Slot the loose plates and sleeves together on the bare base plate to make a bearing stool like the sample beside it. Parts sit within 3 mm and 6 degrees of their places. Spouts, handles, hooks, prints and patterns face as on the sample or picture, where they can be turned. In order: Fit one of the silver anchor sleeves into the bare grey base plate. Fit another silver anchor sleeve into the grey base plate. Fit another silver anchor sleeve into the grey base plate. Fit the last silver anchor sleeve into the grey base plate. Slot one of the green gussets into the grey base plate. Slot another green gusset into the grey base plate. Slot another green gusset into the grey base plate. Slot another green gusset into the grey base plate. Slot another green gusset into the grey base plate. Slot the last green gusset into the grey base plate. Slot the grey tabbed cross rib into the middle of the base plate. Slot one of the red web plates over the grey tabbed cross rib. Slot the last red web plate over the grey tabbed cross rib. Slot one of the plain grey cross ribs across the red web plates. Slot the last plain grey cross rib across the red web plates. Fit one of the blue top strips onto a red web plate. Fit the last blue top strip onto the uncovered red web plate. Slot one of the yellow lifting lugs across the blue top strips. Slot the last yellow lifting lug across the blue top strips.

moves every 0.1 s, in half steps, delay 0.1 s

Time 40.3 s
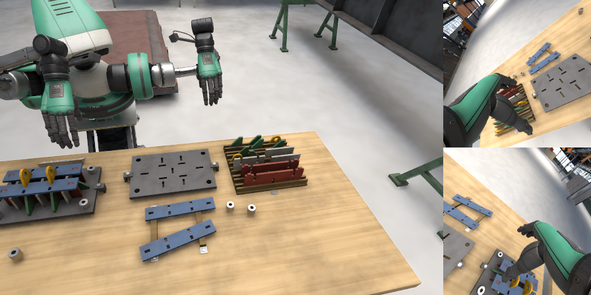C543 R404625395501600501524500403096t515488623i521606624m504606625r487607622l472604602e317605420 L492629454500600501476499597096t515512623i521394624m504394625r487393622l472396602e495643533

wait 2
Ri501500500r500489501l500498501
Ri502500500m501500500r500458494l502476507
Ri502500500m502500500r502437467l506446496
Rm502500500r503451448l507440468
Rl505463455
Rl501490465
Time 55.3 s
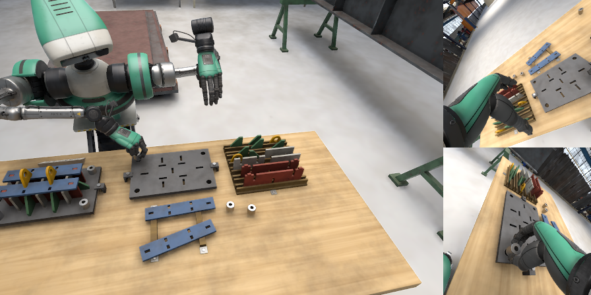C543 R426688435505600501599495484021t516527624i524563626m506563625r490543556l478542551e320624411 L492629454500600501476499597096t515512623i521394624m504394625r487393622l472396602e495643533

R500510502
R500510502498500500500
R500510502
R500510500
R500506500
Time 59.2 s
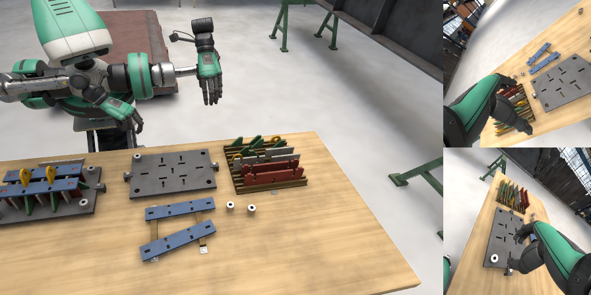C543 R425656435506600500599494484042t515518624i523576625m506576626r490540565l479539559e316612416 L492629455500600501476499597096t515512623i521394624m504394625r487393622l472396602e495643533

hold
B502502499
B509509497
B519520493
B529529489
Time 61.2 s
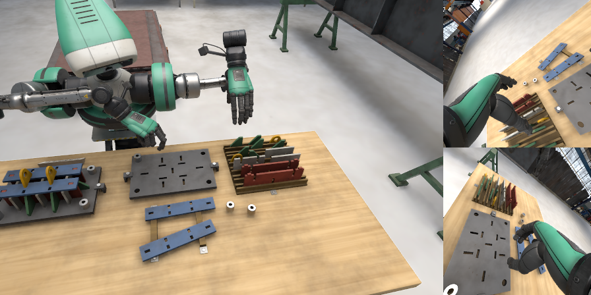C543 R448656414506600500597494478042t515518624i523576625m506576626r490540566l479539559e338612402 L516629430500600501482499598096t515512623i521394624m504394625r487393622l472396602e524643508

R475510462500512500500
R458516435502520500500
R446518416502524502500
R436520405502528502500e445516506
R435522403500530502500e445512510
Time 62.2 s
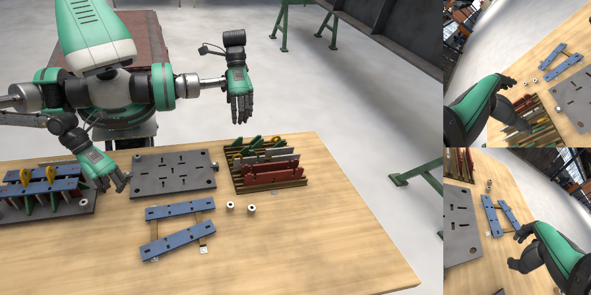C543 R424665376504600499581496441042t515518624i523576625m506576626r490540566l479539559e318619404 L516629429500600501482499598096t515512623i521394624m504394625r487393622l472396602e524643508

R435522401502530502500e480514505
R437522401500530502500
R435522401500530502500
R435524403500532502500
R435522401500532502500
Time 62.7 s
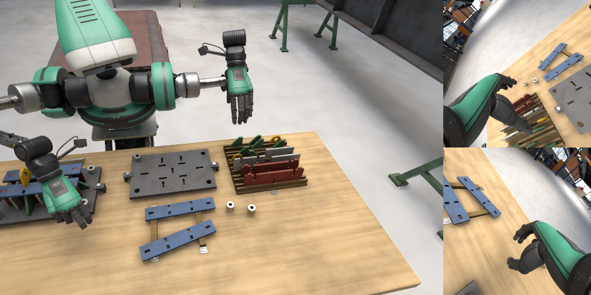C543 R407670351503600500563498422042t515518624i523576625m506576626r490540566l479539559e313623405 L516629430500600501482499598096t515512623i521394624m504394625r487393622l472396602e524643508

R435522401500530502500e502510496
R435524401500530502500e513508491
R437522401500530502500e517512489
R437522403500530502500e523514486
R437520403500530500500e529510484
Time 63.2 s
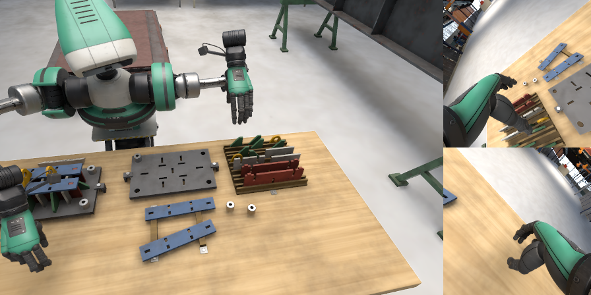C543 R389677323501600501538500407042t515518624i523576625m506576626r490540566l479539559e316628402 L516629429500600501482499598096t515512623i521394624m504394625r487393622l472396602e524643508

R438522406500530500500
R448528418500526502500
R460534437500520502500
R477536462498512502500
R489534483
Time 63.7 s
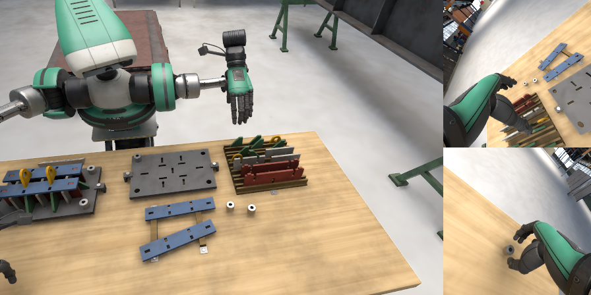C543 R378683305501600502519501402042t515518624i523576625m506576626r490540566l479539559e323631399 L516629429500600501482499598096t515512623i521394624m504394625r487393622l472396602e524643507

R498522496
hold
hold
hold
hold
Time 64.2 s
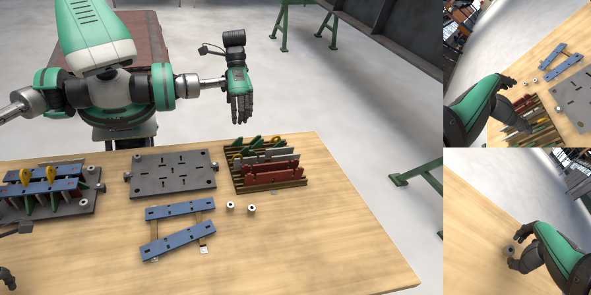C543 R377687304501600500518500402042t515518624i523576625m506576626r490540566l479539559e324634398 L516629430500600501482499598096t515512623i521394624m504394625r487393622l472396602e524643507

hold
R500514498
R502528496
R502536498
R502530500500500498500
R500520500
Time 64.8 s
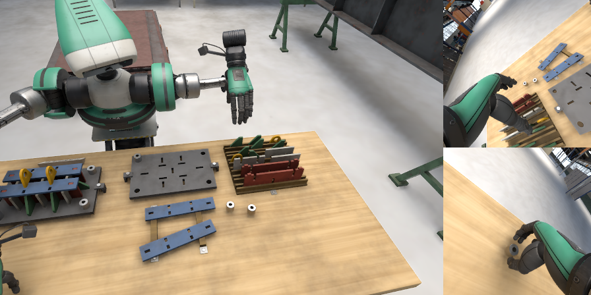C543 R378692304501600501518500402042t515518624i523576625m506576626r490540566l479539559e325636398 L516629429500600501482499598096t515512623i521394624m504394625r487393622l472396602e524643507

R500508500
hold
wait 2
R500500500t500502501i500498501m500497500
R500502500t500504501i500496501m500495500
Ri500496500m500495500
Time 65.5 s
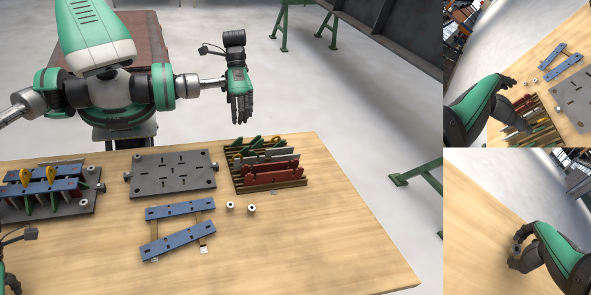C543 R378694304501600501518500402040t515519624i523575626m506574626r490540566l479539559e324637398 L516629429500600501482499598096t515512623i521394624m504394625r487393622l472396602e524643507

Rt499505500i500494500m500494500
Rt499505500i500494500m500494500
Rt500505500i500495500m500494500
Rt500505500i500494500m500494500
Rt500501500i500494500m500499500
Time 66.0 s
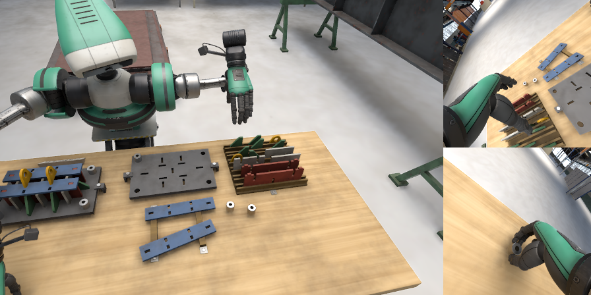C543 R378694304501600501518500402025t515526625i523566626m506565626r490540566l479539559e325637398 L516629430500600501482499598096t515512623i521394624m504394625r487393622l472396602e524643507

Ri500494499
R498498502t500505499i500498499m500497499
R498486502t501512497i500497499m500494498r500501499l500500499
R500470502t501514497i499497499r500500497l501500497
R506446506i499496499m500494498e500474502
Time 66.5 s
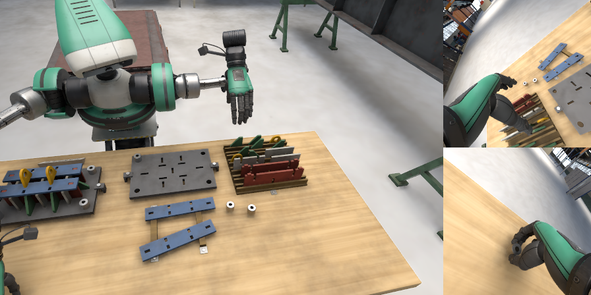C543 R378692304501600501518500402022t515527625i524563626m507564626r490540564l479539558e324636398 L516629429500600501482499598096t515512623i521394624m504394625r487393622l472396602e524643507

R511432517500498500500i499495498r500500497l501500497e493464508
R520438533500490500500t501512497i499494498m499493497r500500497
R530458552500478500500t501514496m499492497r500500497l500500498
R543480573500468500500r500500497l500500498
R556490590500462500500m500492497r500500497l500501498
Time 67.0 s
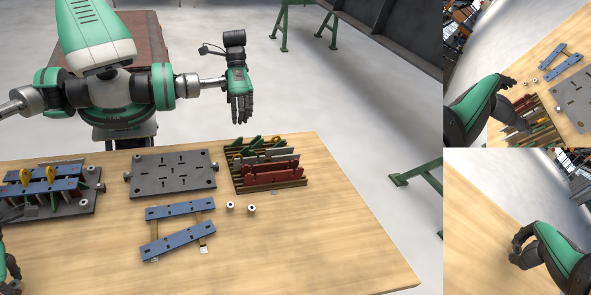C543 R384680314501600500531500405021t515527625i524563625m506564626r491540560l479539554e319630401 L516629429500600501482499598096t515512623i521394624m504394625r487393622l472396602e524643508

R561498600502460500500i499494498l500501498e465492518
R563498605502460500500r499501498l500501498e473492514
R563498605500462500500e477494512
R563500605500462500500e483498509
R563498603502460500500r500502499l500501499e494498504
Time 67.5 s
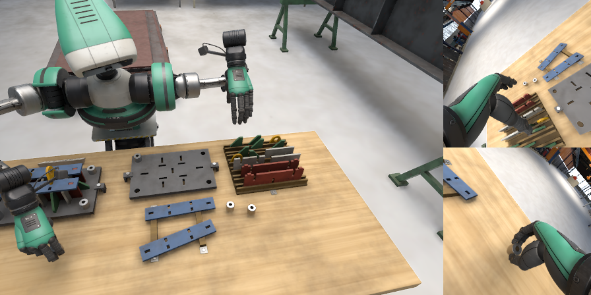C543 R399680340500600500560500420021t515527625i524563625m507564626r490541557l479541552e312629404 L516629430500600501482499598096t515512623i521394624m504394625r487393622l472396602e524643508

R565496603502460500500e498498502
R565498605502460498500e504498498
R565498605502460498500e508496497
R563500603502460500500
R563496601500460500500
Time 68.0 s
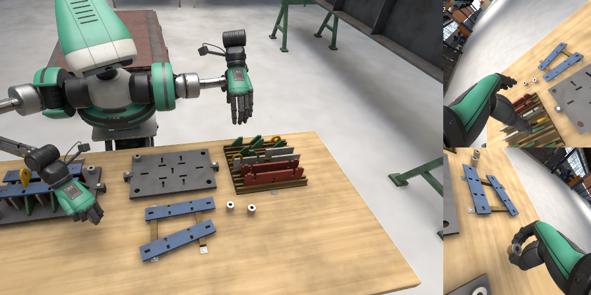C543 R413680363500600501582501443021t515527625i524563625m507564626r490542556l478541551e312628404 L516629430500600501482499598096t515512623i521394624m504394625r487393622l472396602e524643508

R563500603500462500500
R563498603500462498500e533498486
R556500590502460500500e533498486
R547500575502462500500e535502486
R538510561502472500500e529504488
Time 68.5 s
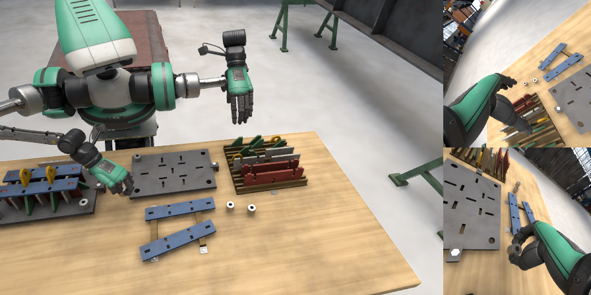C543 R428680387499600501597501474021t515527624i524563625m507564626r490542556l478541551e319627401 L516629430500600501482499598096t515512623i521394624m504394625r487393622l472396602e524643508

R529518550500484498500
R518524533
R509522517
R504516506
hold
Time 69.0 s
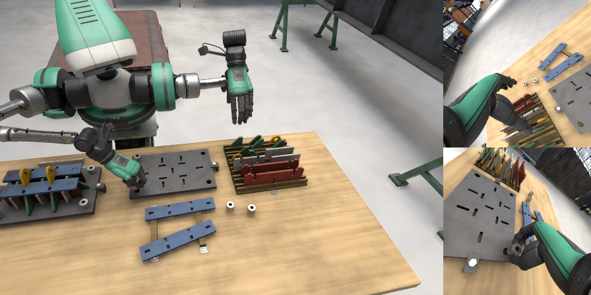C543 R433685396500600501599500484021t515527624i524563625m507564626r490542556l478541551e324629399 L516629430500600501482499598096t515512623i521394624m504394625r487393622l472396602e524643507

hold
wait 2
R500504502498500500500
R500510506496500500500
R502512506494500502500
R502510506494500502500
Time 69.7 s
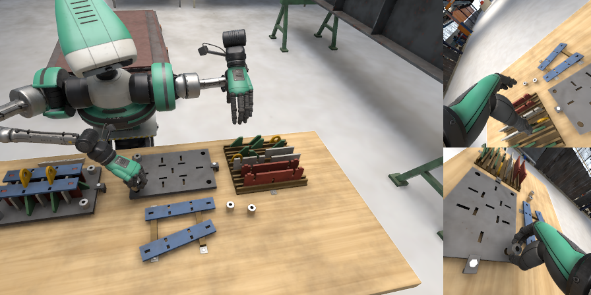C543 R433687397500600500599500484021t515527624i524563625m507564626r490542556l478541551e325629399 L516629429500600501482499598096t515512623i521394624m504394625r487393622l472396602e524643508

hold
R500502502
hold
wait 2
R498500500m499491496r500501499
R498504500500500498500
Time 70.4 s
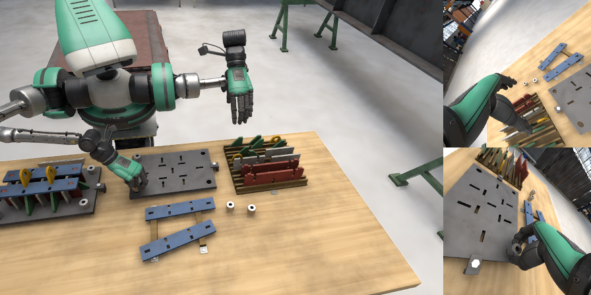C543 R433688397499600497599500484021t515527624i524563625m507564626r490542556l478541551e325629399 L516629429500600501482499598096t515512623i521394624m504394625r487393622l472396602e524643507

R498508500
R498510500
R500510500
R500510500
R500510502
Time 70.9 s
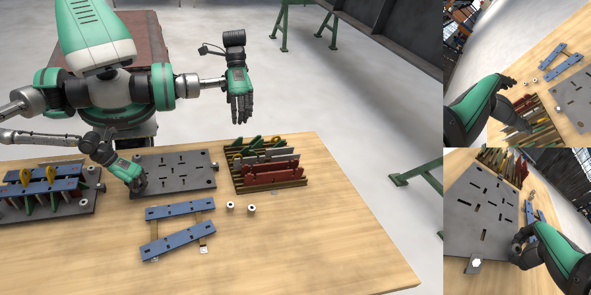C543 R433690397500600497599499484021t515527625i524563625m506564625r490543556l478542551e325631398 L516629429500600501482499598096t515512623i521394624m504394625r487393622l472396602e524643507

hold
R500502500
R500500500
hold
hold
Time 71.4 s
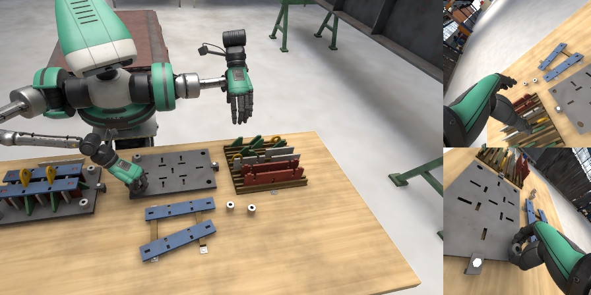C543 R433692397500600497599499484021t515527625i524563625m506564625r490543556l478542551e325631398 L516629430500600501482499598096t515512623i521394624m504394625r487393622l472396602e524643507

Rt501507499i500497500m500496499
R500498500t500499500i500499500m500499500
Ri500501500m500501500
Rt500499500i500502500m500502500
Rt500499500i500503500m500502500
Rt500498500i500503500m500503500
Rt500493500i500508500m500508500r500498504l500499503
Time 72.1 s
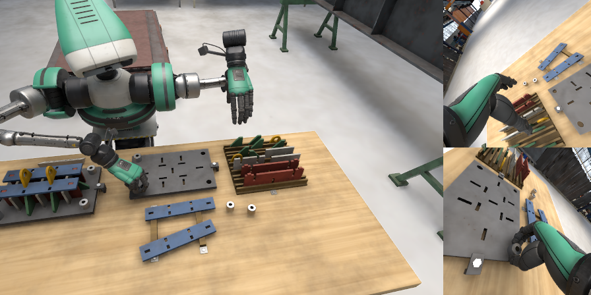C543 R433692397500600497599500484026t515525625i524565625m506566626r490543556l478542551e325631398 L516629430500600501482499598096t515512623i521394624m504394625r487393622l472396602e524643508

R500496500i500509500m500508500r500499503e500490502
R500480500r500498506l501498506
R500458500r500499504l500499504
R498430502l500500502
R498406500r500500502l500500502
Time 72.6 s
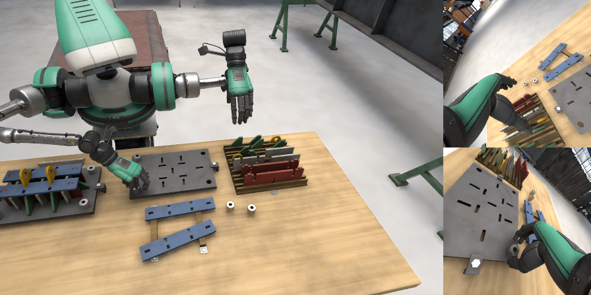C543 R433687397500600497599499484042t515518625i524575625m506575626r490541562l478539557e324628399 L516629430500600501482499598096t515512623i521394624m504394625r487393622l472396602e524643508

R500390500r500500502l501499503e495456512
R500386500e501454514
R500392502r500500502
R500408502
R500446502r500500502
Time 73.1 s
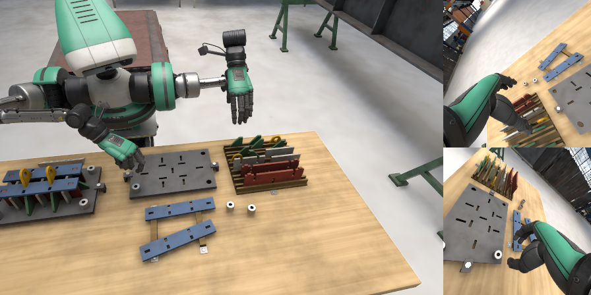C543 R433662397500600497599499484042t515518625i524575625m506575626r490540564l479539559e324619402 L516629430500600501482499598096t515512623i521394624m504394625r487393622l472396602e524643508

R500478500
hold
hold
hold
B500501500
B499504500
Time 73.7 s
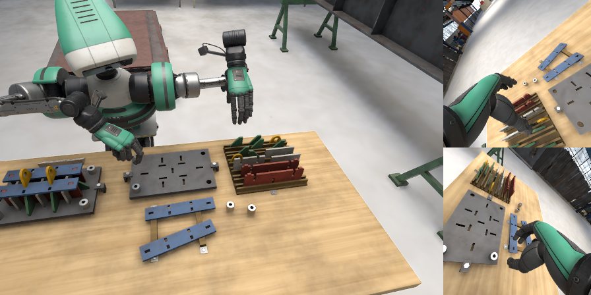C543 R433655397500600497599500484042t515518625i524575625m506575626r490540566l479539560e325617402 L516629430500600501482499598096t515512623i521394624m504394625r487393622l472396602e524643508

B497510500
B495515500
B493521500
B492525500
B490530500
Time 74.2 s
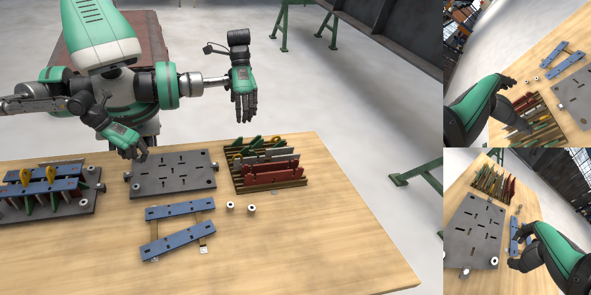C543 R438655400500600497599499484042t515518625i524575625m506575626r490540566l479539560e330617405 L521629432500600501482499598096t515512623i521394624m504394625r487393622l472396602e529643510

B489534500
B487538500
B486542500
B485545501
B484548501
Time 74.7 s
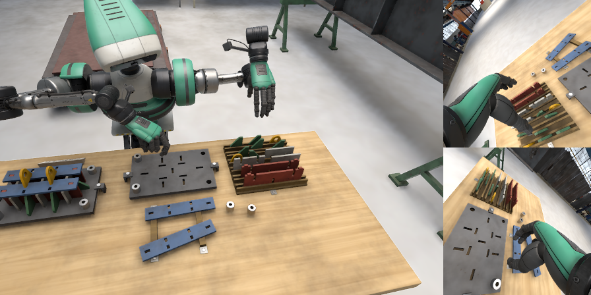C543 R454655409500600497599499484042t515518625i524575625m506575626r490540566l479539560e346617414 L537629441500600501482499598096t515512623i521394624m504394625r487393622l472396602e545643519

B484550500
B483553500
B483554500
B482555500
B482555500
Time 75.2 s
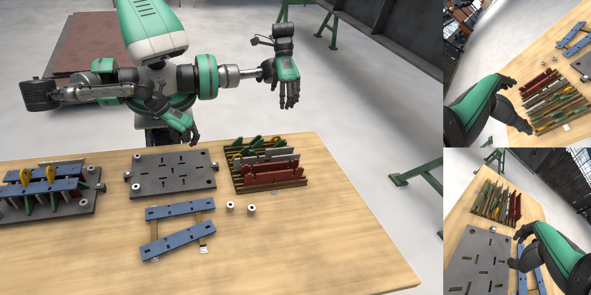C543 R481655423500600497599500484042t515518625i524575625m506575626r490540566l479539560e375617429 L563629455500600501481499598096t515512623i521394624m504394625r487393622l472396602e574643535

B482555501
B482554501
B482553500
B483551500
B484549500
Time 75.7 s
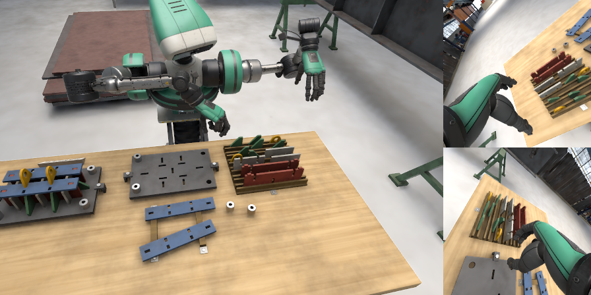C543 R503655436500600497599500484042t515518625i524575625m506575626r490540566l479539560e395617441 L586629468500600501481499598096t515512623i521394624m504394625r487393622l472396602e594643547

R498500500 B485546500
B486544500
B487540500
B488536500
B490531500
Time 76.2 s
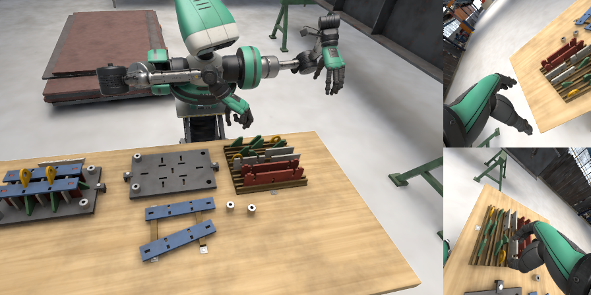C543 R526655449500600497599500484042t515518625i524575625m506575626r490540566l479539560e419617454 L609629481500600501481499598096t515512623i521394624m504394625r487393622l472396602e619643560

B491527500
B493522500
B494517500
B496512501
B498507500
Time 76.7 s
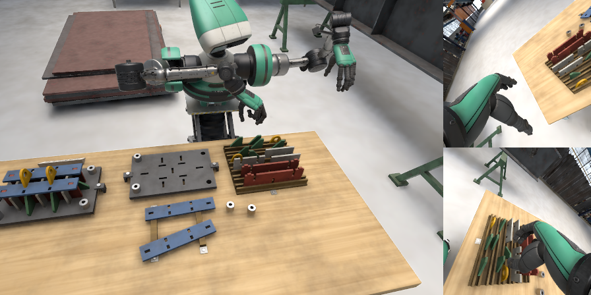C543 R537655455500600497599500484042t515518625i524575625m506575626r490540566l479539560e429617459 L620629487500600501481499598096t515512623i521394624m504394625r487393622l472396602e628643565

hold
hold
hold
hold
hold
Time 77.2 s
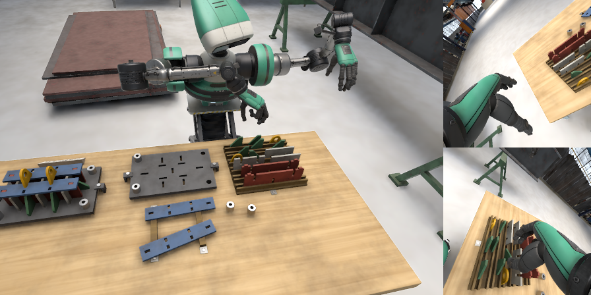C543 R538656455500600497599499484042t515518625i524575625m506575626r490540566l479539560e430617459 L621629487500600501481499598096t515512623i521394624m504394625r487393622l472396602e629643565

R495504482500504500500
R487510457500510500500
R475518426502518500500
R470524408502522500500
R467528395502526500500e482516501
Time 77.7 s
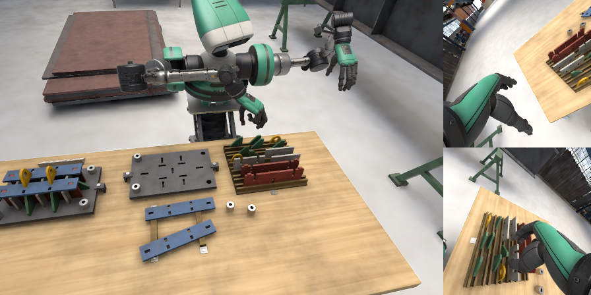C543 R536657447500600497598500478042t515518625i524575625m506575626r490540566l479539560e428619459 L621629487500600501481499598096t515512623i521394624m504394625r487393622l472396602e629643566

R465528391500526500500e490512499
R466526389500528500500e496514498
R466526387500528500500e500520494
R464528387502528500500e507518492
R464528387500526500500e513518491
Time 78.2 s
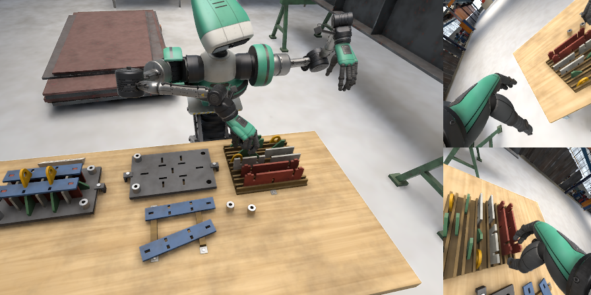C543 R527665417500600499589500454042t515518625i524575625m506575626r490540566l479539560e427625458 L621629487500600501481499598096t515512623i521394624m504394625r487393622l472396602e629643565

R466528389500526500500e519518489
R467526391500528500500e525514490
R467534397502530500500e529518488
R470536406500528500500e531516488
R477558426500518500500e525526490
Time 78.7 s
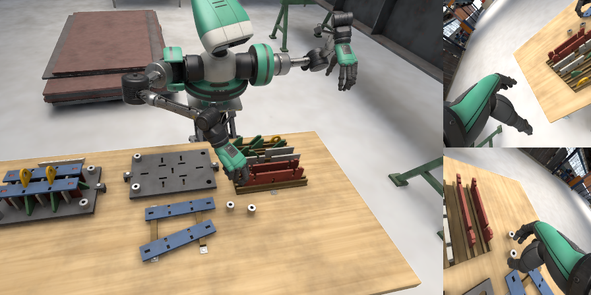C543 R519671392500600501577501436042t515518625i524575625m506575626r490540566l479539560e431628456 L621629487500600501481499598096t515512623i521394624m504394625r487393622l472396602e629643566

R485572451498508500500
R494570477
R499550492
R502524500
hold
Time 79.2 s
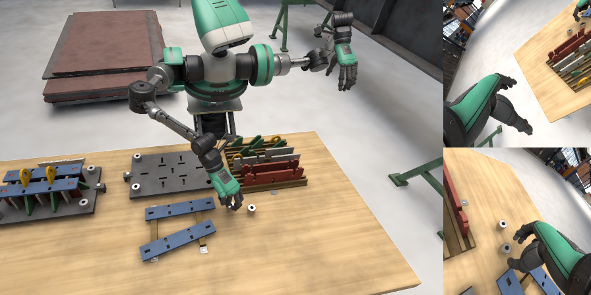C543 R516686381500600501571501430042t515518625i524575625m506575626r490540566l479539560e435635454 L621629487500600501481499598096t515512623i521394624m504394625r487393622l472396602e629643565

hold
hold
hold
R508512505
R516524507498500498500
R514534507
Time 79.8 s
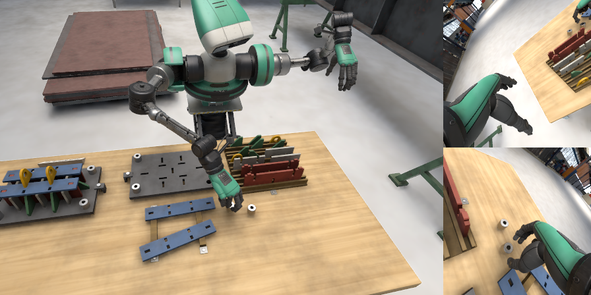C543 R516688381500600501571501430042t515518625i524575625m506575626r490540566l479539560e435636453 L621629487500600501481499598096t515512623i521394624m504394625r487393622l472396602e629643565

R506532504
R500520502
hold
hold
hold
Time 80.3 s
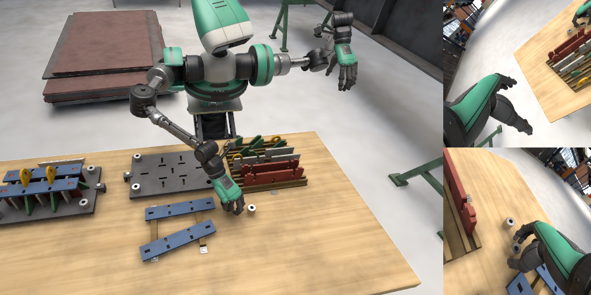C543 R518694382501600500571500430042t515518625i524575625m506575626r490540566l479539560e436639453 L621629487500600501481499598096t515512623i521394624m504394625r487393622l472396602e629643565

hold
R500500500t500504500i500497500m501496500
R500502500t500506500i500495500m501494500
Rt500506500i500495500m500494500
Rt500506500i500495500m500494500
Rt500506500i500495500m500494500
Rt500505500i500495500m500494500
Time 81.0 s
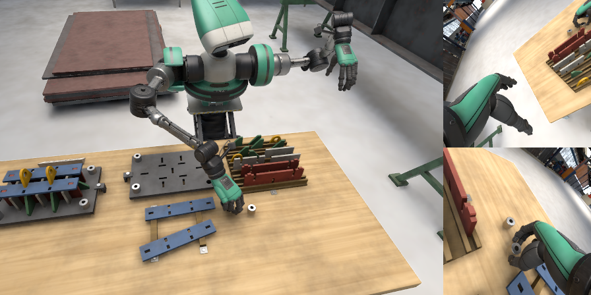C543 R518694382501600500571500430029t515524625i524569625m506568626r490540566l479539560e436639453 L621629487500600501481499598096t515512623i521394624m504394625r487393622l472396602e629643565

Ri500495500
Rt500500499i500495500m500499499
R500500500t500504499i500499500m500497499
R500498500t500510498i499498499m500495498r500500499l500501499
R500486500t501515497i499497499m500493498r500500497l501500497
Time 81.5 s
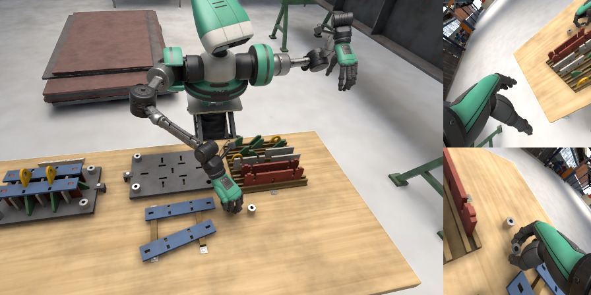C543 R518694382501600500571500430023t515526625i524564626m507564626r490540566l479539560e436639453 L621629487500600501481499598096t515512623i521394624m504394625r487393622l472396602e629643565

R500470502i499495498m499493497l501500497
R495446508t501514496i499494498m499492497r500500497l501500497e490472505
R487432519r500500497l500500497e479460509
R465438546t501514496i499494498m500491497
R445458572r499500497l500500498
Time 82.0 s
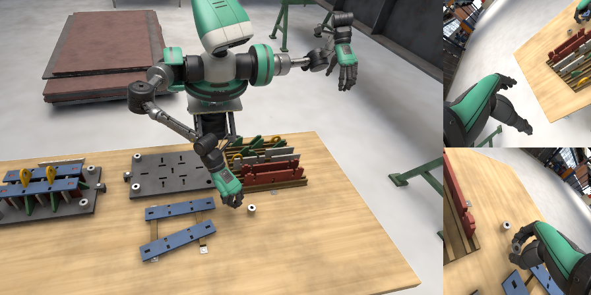C543 R517686383501600500571499430021t515528625i524564625m506564626r491540562l479539555e434634454 L621629487500600501481499598096t515512623i521394624m504394625r487393622l472396602e629643565

R432480589l500501498
R431494593t500514496r500501497
R440510584e421496545
R453520567r500501498l500501498
R473526540
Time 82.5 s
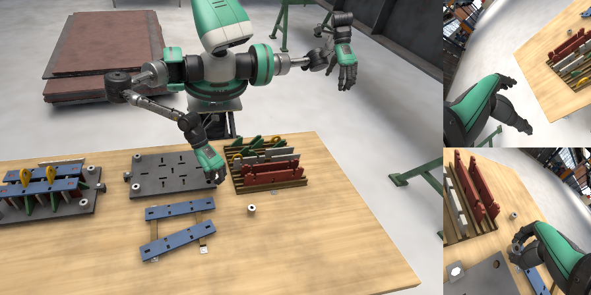C543 R502681403501600500571499430021t516528625i524564625m506564626r490541558l479540553e411631464 L621629487500600501481499598096t515512623i521394624m504394625r487393622l472396602e629643566

R487528519
R496518506r500501499l500501499
hold
hold
hold
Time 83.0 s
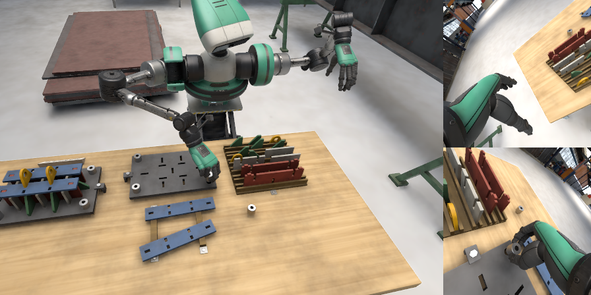C543 R498686409501600500571500430021t516528625i524564625m506564626r490542556l478542551e406632467 L621629487500600501481499598096t515512623i521394624m504394625r487393622l472396602e629643566

hold
hold
hold
R502502502498500502500
R502506502496500504500
R502508502496498504500
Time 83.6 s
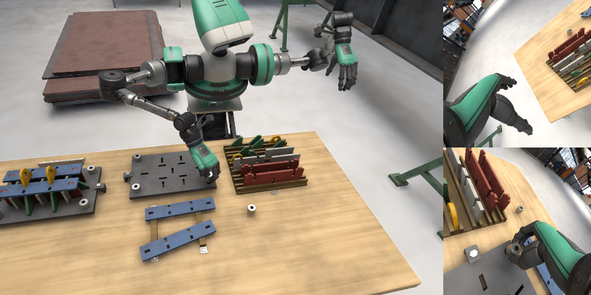C543 R498687409500600500571500430021t515528625i524564625m506564626r490542556l478542551e406632467 L621629487500600501481499598096t515512623i521394624m504394625r487393622l472396602e629643566

R500508502496498504500
R500510502
R500512502
R500512500
R500510500
